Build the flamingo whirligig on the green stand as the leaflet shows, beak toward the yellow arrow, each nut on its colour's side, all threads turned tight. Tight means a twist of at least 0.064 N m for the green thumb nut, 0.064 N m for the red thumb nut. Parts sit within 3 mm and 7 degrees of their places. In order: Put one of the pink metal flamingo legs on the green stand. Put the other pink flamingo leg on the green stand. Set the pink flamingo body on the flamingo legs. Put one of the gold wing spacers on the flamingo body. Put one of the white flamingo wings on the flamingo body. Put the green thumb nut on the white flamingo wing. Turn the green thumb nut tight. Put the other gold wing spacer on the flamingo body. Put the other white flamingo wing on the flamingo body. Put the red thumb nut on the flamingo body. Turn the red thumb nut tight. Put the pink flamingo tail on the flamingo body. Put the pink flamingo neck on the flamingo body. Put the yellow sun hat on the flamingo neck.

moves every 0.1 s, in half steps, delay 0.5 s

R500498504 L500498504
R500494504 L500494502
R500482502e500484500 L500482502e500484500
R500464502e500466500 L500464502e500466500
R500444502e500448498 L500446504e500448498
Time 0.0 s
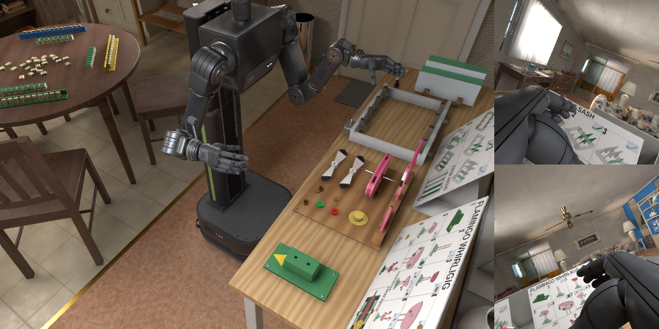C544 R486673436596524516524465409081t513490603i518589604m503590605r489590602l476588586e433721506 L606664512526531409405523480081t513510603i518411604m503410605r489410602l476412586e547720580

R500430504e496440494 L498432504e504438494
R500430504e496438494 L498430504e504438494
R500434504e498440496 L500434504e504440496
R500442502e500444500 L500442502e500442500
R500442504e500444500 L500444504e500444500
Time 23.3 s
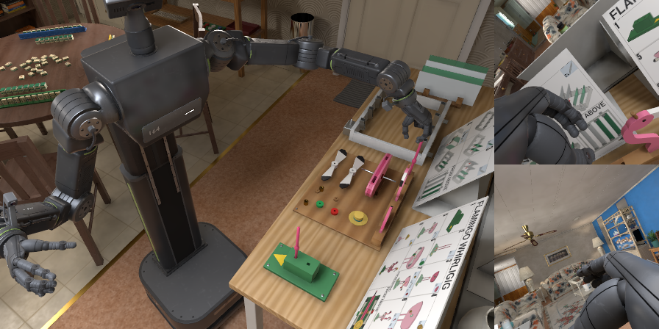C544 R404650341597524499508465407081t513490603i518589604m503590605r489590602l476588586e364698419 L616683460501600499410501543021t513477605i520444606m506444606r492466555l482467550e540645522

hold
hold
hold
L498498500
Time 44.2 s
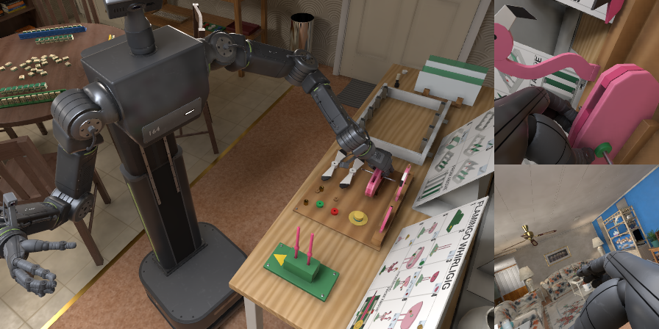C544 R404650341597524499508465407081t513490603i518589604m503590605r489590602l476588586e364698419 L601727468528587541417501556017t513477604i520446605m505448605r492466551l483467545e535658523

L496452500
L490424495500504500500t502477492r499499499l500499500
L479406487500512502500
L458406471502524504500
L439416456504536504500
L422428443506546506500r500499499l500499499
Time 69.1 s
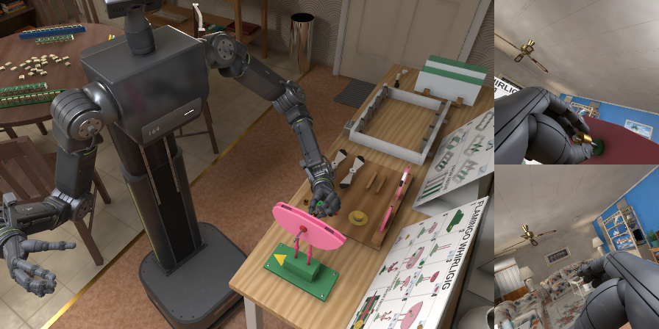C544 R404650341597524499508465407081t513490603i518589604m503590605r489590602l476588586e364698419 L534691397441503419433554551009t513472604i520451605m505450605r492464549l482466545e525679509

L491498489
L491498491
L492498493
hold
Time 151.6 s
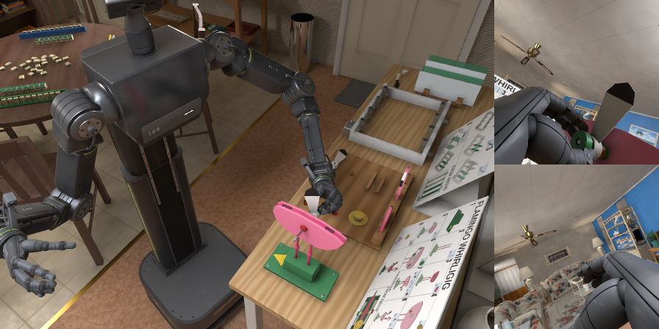C544 R404650341597524499508465407081t513490603i518589604m503590605r489590602l476588586e364697419 L536691400444500417433558546018t513477604i520448605m505445605r492466554l482467548e532671508

Lr500500498l500499498
hold
L498498502496500496500t501489497r500500498l500500498
L498498502491500487500
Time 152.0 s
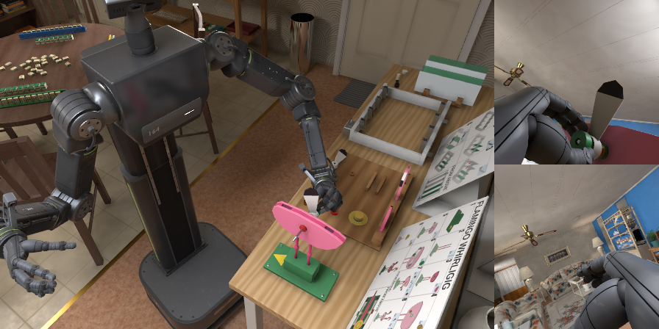C544 R404650341597524499508465407081t513490603i518589604m503590605r489590602l476588586e364698419 L535691400444500417440569541018t513477604i520448605m505445605r492466552l482467546e532672506

L498498502485500479500r500499498l500499499
L498498502482500475500
L498498504485500479500
L498498504491500485500
Lr499499499
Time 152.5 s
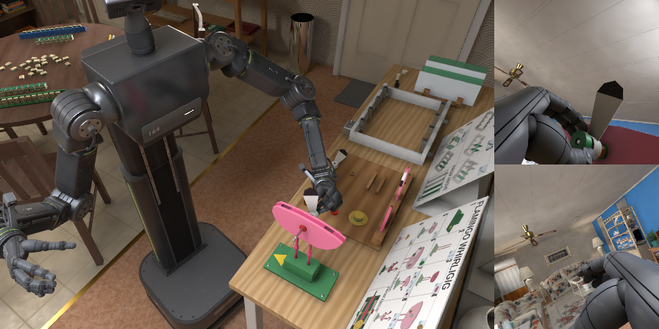C544 R404650341597524499508465407081t513490603i518589604m503590605r489590602l476588586e364698419 L535691400444500417441570540018t513477604i520448605m505445605r492466549l482466544e532672506

hold
L498500502
hold
L498500502498500498500
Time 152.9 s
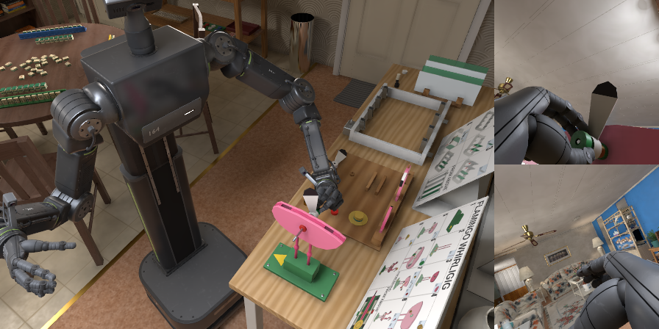C544 R404650341597524499508465407081t513490603i518589604m503590605r489590602l476588586e364698419 L535691400444500417449579534018t513477604i520448605m505445605r492466548l482465543e531673503

L498498502493500491500
L498498502487500483500
L500498502489500483500
hold
L500500502496500496500
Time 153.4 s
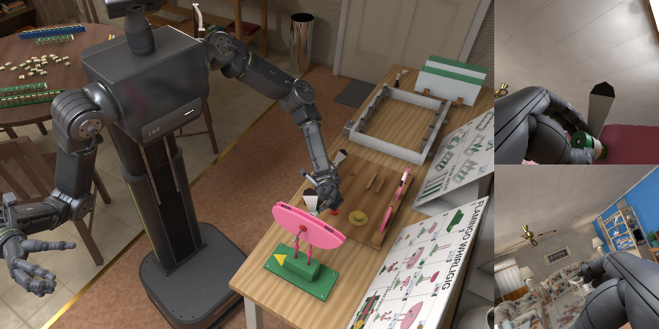C544 R404650341597524499508465407081t513490603i518589604m503590605r489590602l476588586e364698419 L535691400444500417452581533018t513477604i520448605m505445605r491465547l482465543e531673503

L498498502
hold
hold
L500498502t500494499i500502499m500503499
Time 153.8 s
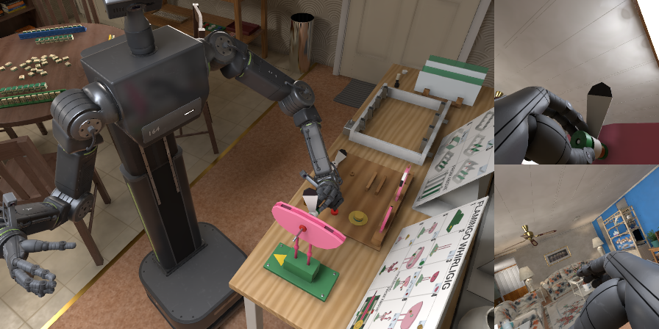C544 R404650341597524499508465407081t513490603i518589604m503590605r489590602l476588586e364698419 L535691400444500417458586528018t513477604i520448605m505445605r491465547l482465543e531674501

L502500500t500499500i500500501m500501500
Lt500501500i500499500m500499500
L502498500504500504500t500501500i500498500m500498500
L500498500522500532500t500502500i500498500m500497500
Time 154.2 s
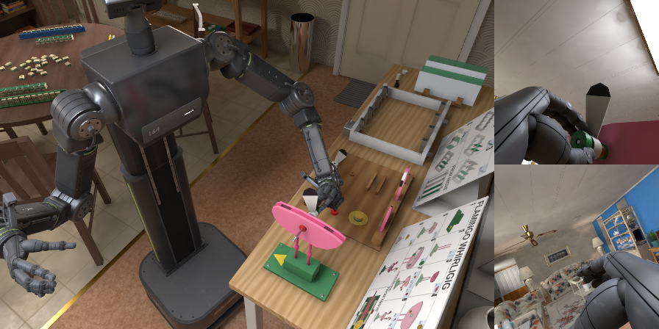C544 R404650341597524499508465407081t513490603i518589604m503590605r489590602l476588586e364698419 L535691400444500417459587527018t513477605i520448605m505445605r491465547l482465543e531674500

L500498502542500561500t500502500i500497500m500497500
L500498502558500586500t500506500i500492500m500494500r500500502l500501501
L500498504566500599500t500505500r500501503l500502504
L500498502569500603500t500503500i500494500r500501506l500501503
L498500502568502599500r500501505e518452553
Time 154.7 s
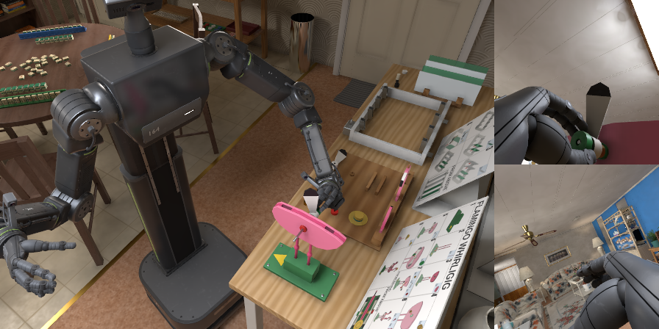C544 R404650341597524499508465407081t513490603i518589604m503590605r489590602l476588586e364698419 L535691400444500417456585530022t513479605i520446605m505443605r491465547l482465543e531674501

L496500504549502571500l500500501
Lr500500502l500500501
L496500504511500515500r500500502
Ll500500501
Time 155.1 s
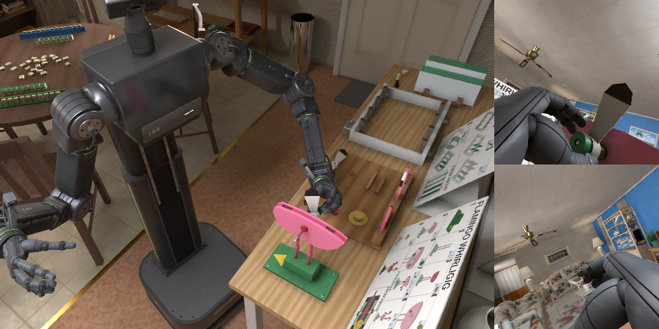C544 R404650341597524499508465407081t513490603i518589604m503590605r489590602l476588586e364698419 L536690400444499417423539551034t513484605i520438605m506438605r491466550l482467546e532669512

Ll501500501
Ll501500501
L502498500t500494500i500505500m500505500l501501502
L504500500
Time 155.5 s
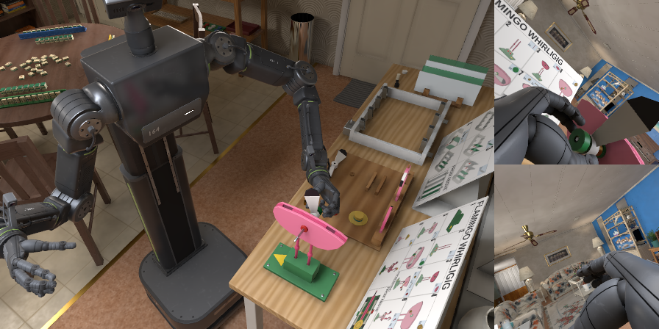C544 R404650341597524499508465407081t513490603i518589604m503590605r489590602l476588586e364698419 L536691400444499417417503556035t513484605i520437605m506437605r491466554l481467547e534665516

L504500498t500494500i500506500m500505500
Lt500495500i500506500m500505500l500500501
Lt500495500i500506500m500505500
Lt500495500i500506500m500505500
L500498502495500490500t500500499i500506500m500500499
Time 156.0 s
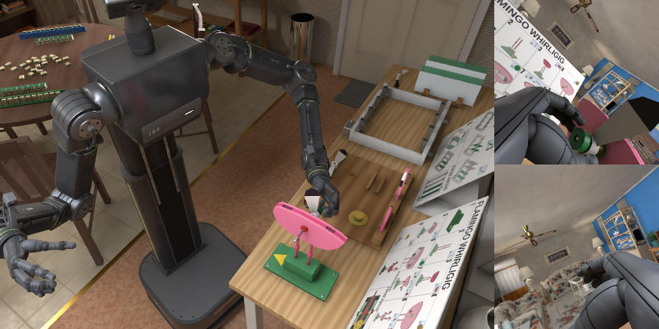C544 R404650341597524499508465407081t513490603i518589604m503590605r489590602l476588586e364698419 L536691400444500417417502556030t513482605i520440606m506440605r491466555l482467549e534665516

L498498502484500475500t500495499i499502499m500502499
L496498504473500458500t500489497i499503498m500505498r500500499l500500499
L494498504465500450500t501483495i499505498m499507498r500500497l501500498
L496500504462500445500t501486496i499505498m499506498
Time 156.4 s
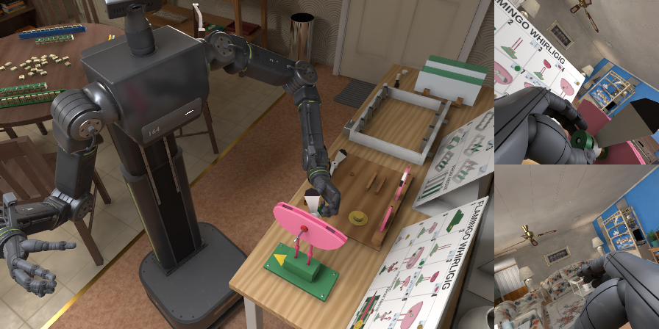C544 R404650341597524499508465407081t513490603i518589604m503590605r489590602l476588586e364698419 L536691399444500417417502556020t513477605i520446606m506444606r491466555l482467550e534665516

L496500504462500445500t501486496i499506498m499507497l501500498
L496498502462500445500t500486496i499507498m500508497r500500498l500500498
L494498502462500445500t500484495m500509497r500500498
L496498502467500454500i499507498m500508497r500500498l500500498
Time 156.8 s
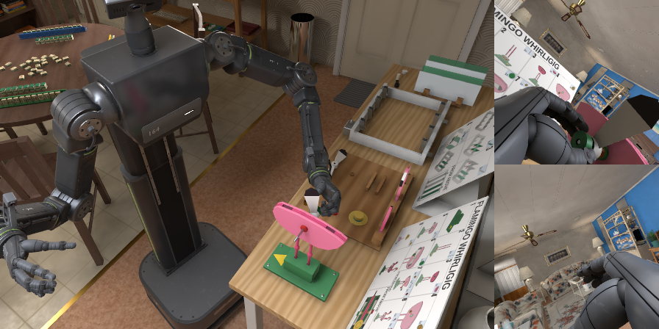C544 R404650341597524499508465407081t513490603i518589604m503590605r489590602l476588586e364698419 L536691400444500417419519555017t513476605i520448605m506445605r491466555l482467550e533667514

Lr500500498
Lr500500498l500499498
L498498502496500496500
Lt499484495r500499498l500499498
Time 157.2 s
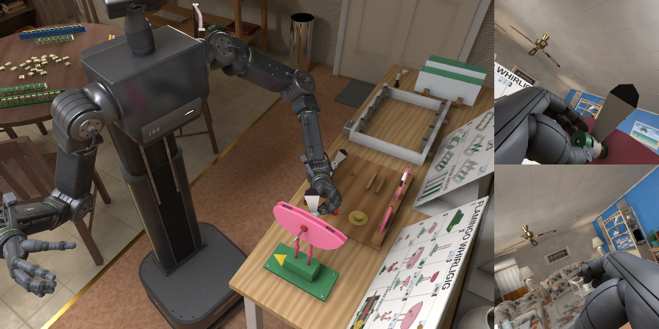C544 R404650341597524499508465407081t513490603i518589604m503590605r489590602l476588586e364698419 L536691400444500417430553547016t513475605i520448605m505445605r492466552l482467547e532671509

hold
L498500502498500496500
L498500502489500483500
L498498502480500469500t498484495r500499499l500499499
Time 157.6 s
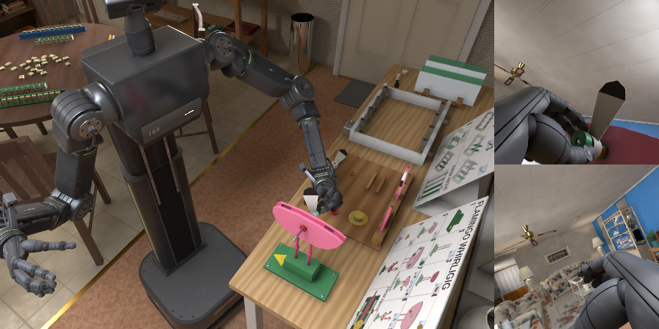C544 R404650341597524499508465407081t513490603i518589604m503590605r489590602l476588586e364698419 L535691400444500417440569540016t514475605i520448605m505446605r492466550l482467545e531673506

L498498502473500458500
L498498502469500456500
L496498502476500466500t497486496i499506498m500507498r500499499
Lt497485495i499507498m500507497
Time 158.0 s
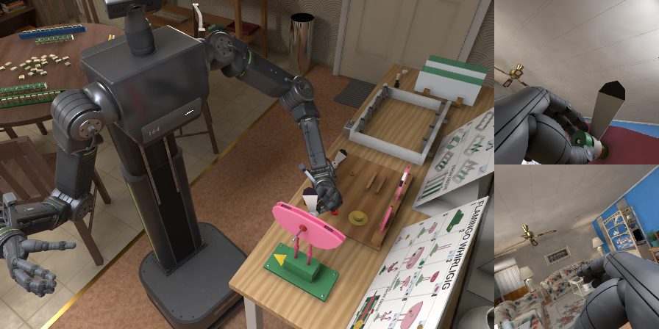C544 R404650341597524499508465407081t513490603i518589604m503590605r489590602l476588586e364698419 L535691400444500417441570540016t514475605i520448605m505446605r492466548l482466543e531673506

Lt496484495
Lm501508497
hold
L500500502
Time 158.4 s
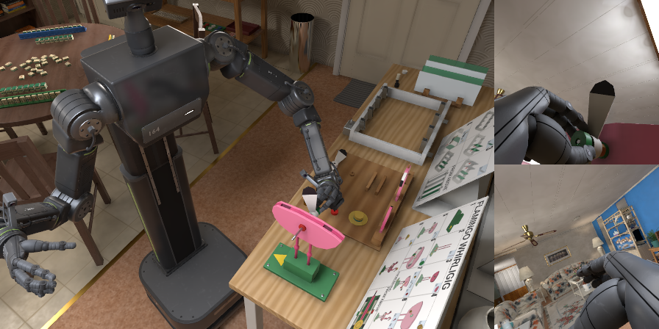C544 R404650341597524499508465407081t513490603i518589604m503590605r489590602l476588586e364698419 L535691400444500417459587527016t515475605i520448605m504446605r492465547l482465542e530675500

hold
hold
Lt497492498i499503499m500504498
Lt500501500i500501500m500501500
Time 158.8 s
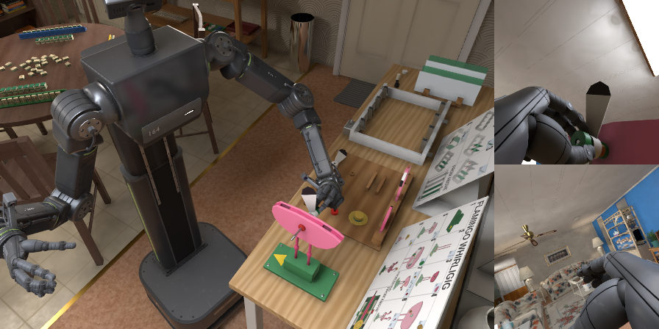C544 R404650341597524499508465407081t513490603i518589604m503590605r489590602l476588586e364698419 L535691400444500417462589525015t515475605i521449605m505446605r492464547l482465542e530675500

Li500499500m500499500
Lt500502500i500499500m500498500
Lt499502500i500498500m500497500
Lt499502500i500497500m500497500
Lt499507500i500490500m500493500r500501503l500502502
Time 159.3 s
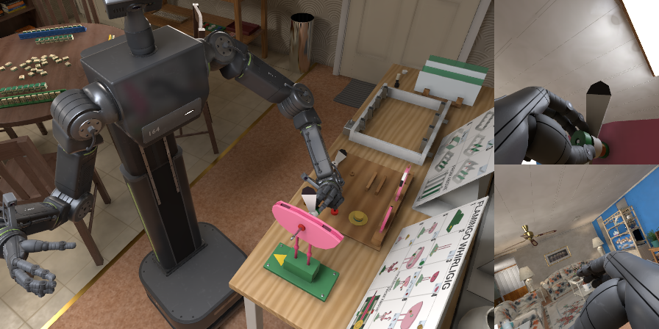C544 R404650341597524499508465407081t513490603i518589604m503590605r489590602l476588586e364698419 L535691400444500417462589526016t515475605i521448605m505445606r492464547l482465542e530675499

Lt498507500i499490500l500502504
Lr500502506l500501503
Lr500501503l501500505
hold
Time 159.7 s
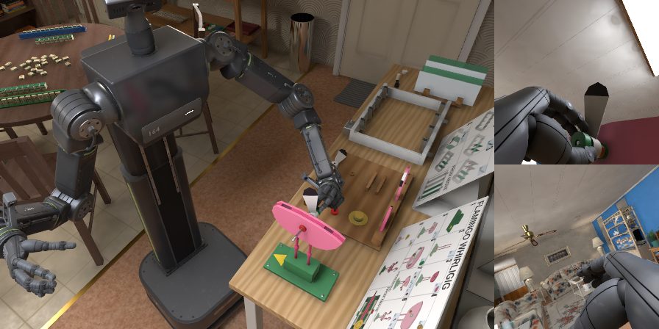C544 R404650341597524499508465407081t513490603i518589604m503590605r489590602l476588586e364698419 L535691400444500417462589525021t515478605i521447606m505443606r492464547l482465542e530675499

Lr500500502
hold
Ll500500501
Lr500500502
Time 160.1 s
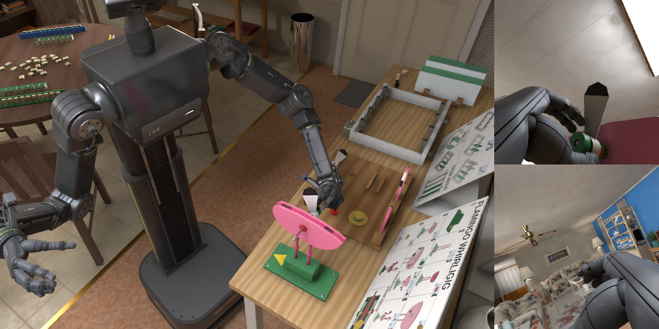C544 R404650341597524499508465407081t513490603i518589604m503590605r489590602l476588586e364698419 L535691400444500417462589525036t513484605i520437606m505436606r492466551l481467546e530675499

hold
L505498512e506490502
L518498529
L531498548
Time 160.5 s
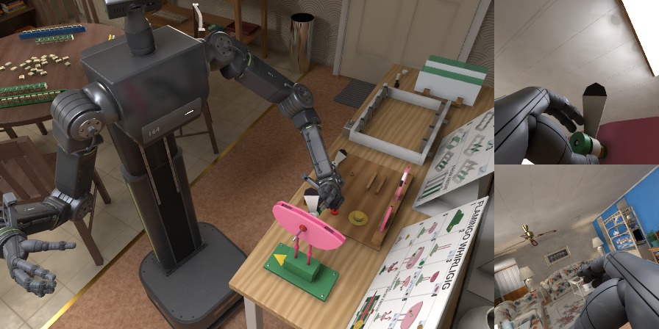C544 R404650341597524499508465407081t513490603i518589604m503590605r489590602l476588586e364698419 L535691400444500417462589525037t513485605i520436606m505436606r492466553l482467549e530675499

L538498559
L533498552
hold
hold
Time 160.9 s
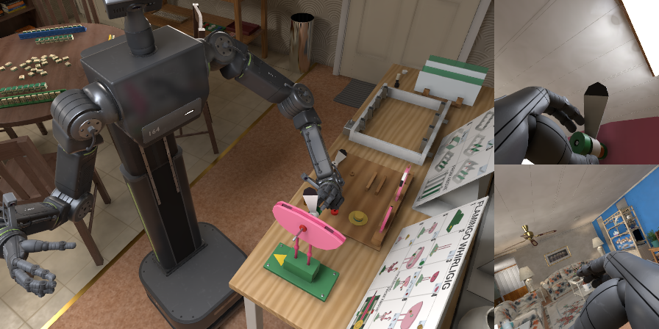C544 R404650341597524499508465407081t513490603i518589604m503590605r489590602l476588586e364698419 L535691401444500417462589525037t513485605i520436606m505436606r492466555l482467550e531674500

L502500506
hold
hold
hold
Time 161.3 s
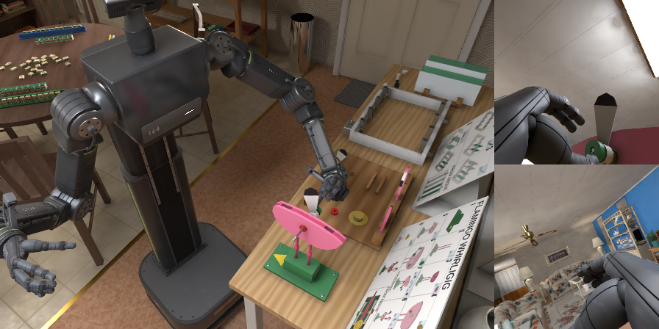C544 R404650341597524499508465407081t513490603i518589604m503590605r489590602l476588586e364697419 L540691408444500417462589525037t513485605i520436606m505436606r492466555l482467550e532672504

hold
B500500502
L498498500 B499501508
B497502517
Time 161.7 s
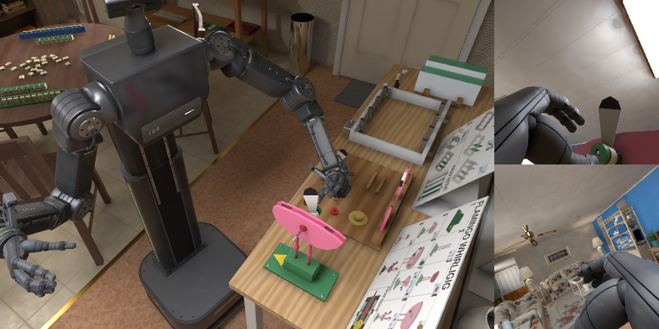C544 R404650341597524499508465407081t513490603i518589604m503590605r489590602l476588586e364697419 L542691410444500417462589525037t513485605i520436606m505436606r492466555l482467550e532672505

B495503526
B493504535
B491505544
B490505552
B489506559
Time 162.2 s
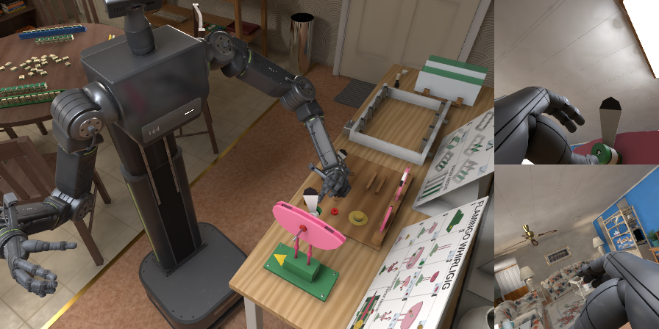C544 R405650341597524500509465407081t513490603i518589604m503590605r489590602l476588586e365697418 L542691412445500416462589525037t513485605i520436606m505436606r492466555l482467550e531672508

B488506566
B487507572
B485507576
B484508580
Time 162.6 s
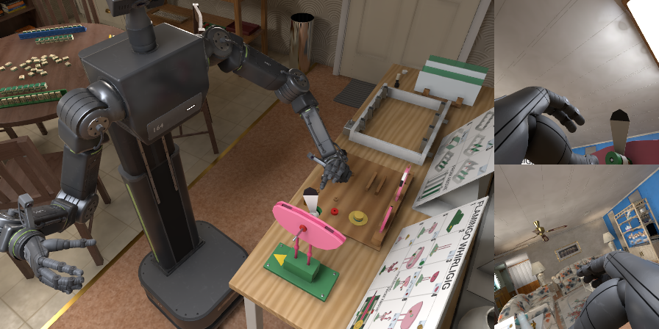C544 R419650343597524511519465408081t513490603i518589604m503590605r489590602l476588586e371697416 L547691429454500411459589521037t513485605i520436606m505436606r492466555l482467550e525672525

B484508584
B484509586
B484509587
B484508587
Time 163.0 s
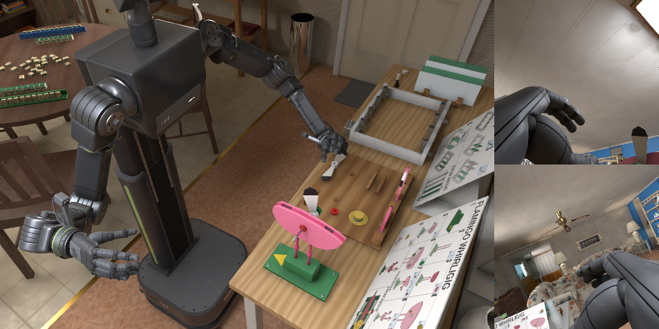C544 R442650351593524529536465414081t513490603i518589604m503590605r489590602l476588586e382697413 L552691460472500404456589512037t513485605i520436606m505436606r492466555l482467550e511672550

B484508586
B484508584
B484508581
B485507577
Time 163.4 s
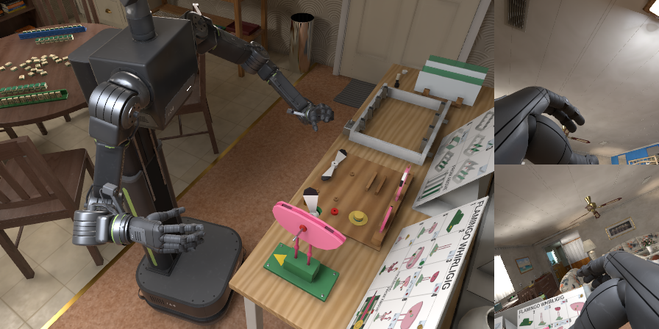C544 R468650367583524551556465425081t513490603i518589604m503590605r489590602l476588586e395697413 L549691499496500400455589502037t513485605i520436606m505436606r492466555l482467550e487672577

B486507571
B488507566
B489506559
B490505552
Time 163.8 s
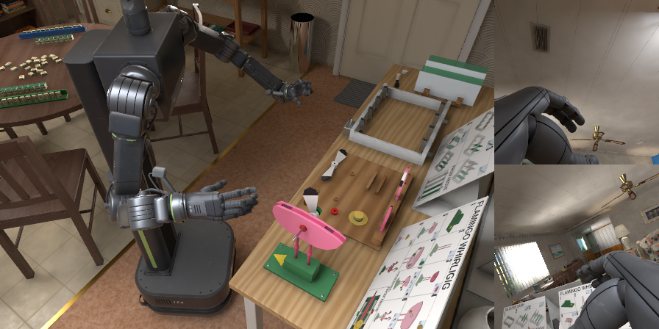C544 R491650390568524569572465441081t513490603i518589604m503590605r489590602l476588586e408697416 L537691537521500402455589490037t513485605i520436606m505436606r492466555l482467550e458672597

B492505544
B494504536
B495503527
B496502518
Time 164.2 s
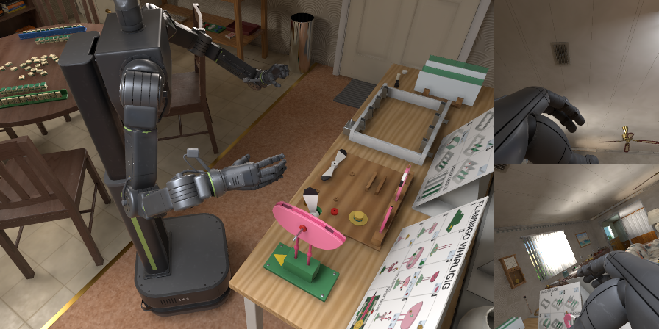C544 R503650409555524580582465454081t513490603i518589604m503590605r489590602l476588586e416697419 L522691562538500407458589483037t513485605i520436606m505436606r492466555l482467550e438672606

B498501509
hold
hold
hold
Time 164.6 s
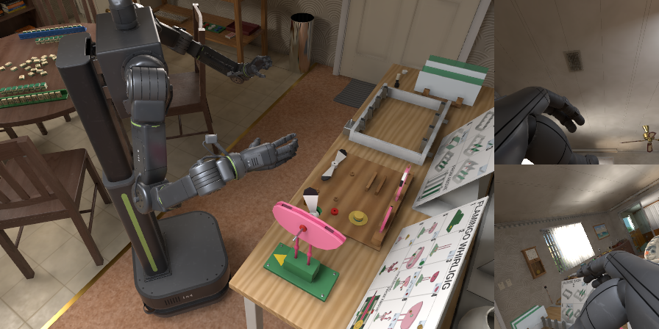C544 R510650426543524587587465467081t513490603i518589604m503590605r489590602l476588586e423697423 L507691580551500414461589477037t513485605i520436606m505436606r492466555l482467550e416672612

hold
Ri501500500r500487501l500496502
Ri502500500m501500500r500463494l502476506
Rm502500500r502447471l505451493
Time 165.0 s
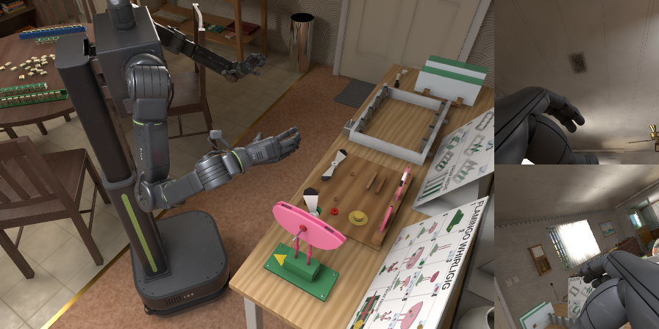C544 R511650428541524588588465469081t513490603i518589604m503590605r489590602l476588586e423697424 L504691582553500415461589476037t513485605i520436606m505436606r492466555l482467550e414672612

Rr502459456l506450469
Rr502483463l504471462
Rr501497483l501494472
Rl500500490
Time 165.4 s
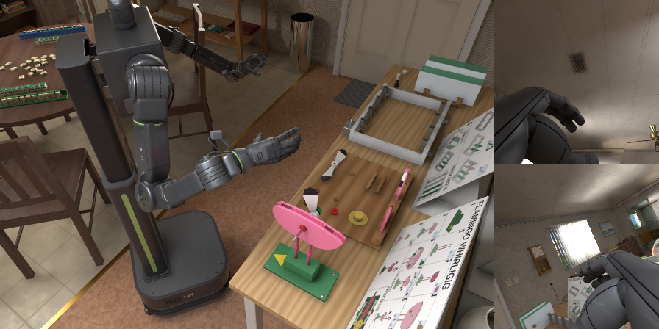C544 R511650428541524588588465469081t513490603i518589604m503590605r489582603l477585587e423697424 L504691582553500415461589476037t513485605i520436606m505436606r492466555l482467550e414672612

Rr500499496l501500496
R498496500502500500500l500500497
R502490506508498501500e502498494
R509478515516496501500e505496488
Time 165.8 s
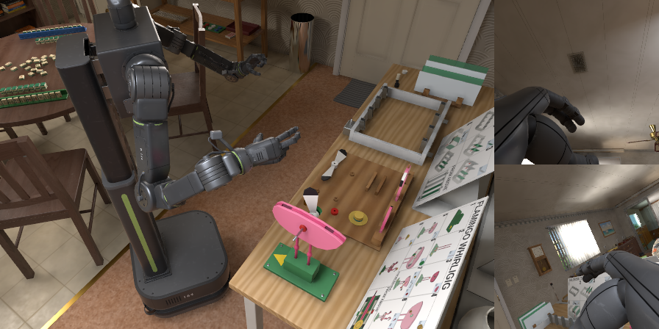C544 R511650428541524588588465469081t513490603i520589604m505590605r491534560l482532558e423697424 L504691582553500415461589476037t513485605i520436606m505436606r492466555l482467550e414672612

R516464527528492502500e507492480
R521450540540488505500e510488473
R525438552553482510500e512484465
R526428564567476515500e515480457
